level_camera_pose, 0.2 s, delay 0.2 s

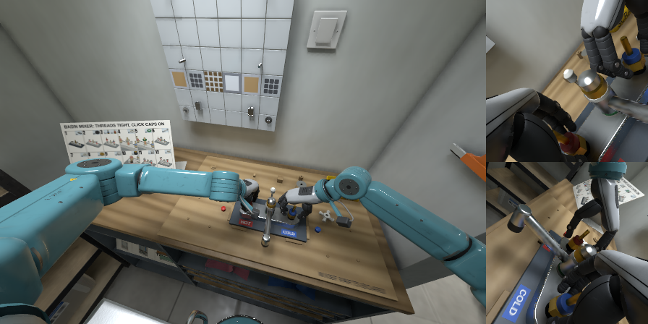R 169 498 289, 1 100 0, -90 1 43, 34, tips 15 22 125, 24 71 126, 6 71 126. L 21 497 327, 0 100 -1, -49 0 -87, 33, tips 15 -23 124, 24 -70 125, 6 -71 125. Base. Camera 578, 0 67 74, 100 0 0
R542625322501600500410501543034t500500500i500500500m500500500 L505624332500600499451500413033t500500500i500500500m500500500 B500500500

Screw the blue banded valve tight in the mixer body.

R542624323500600500403500477034i500499500 L505624332500600500517500401033
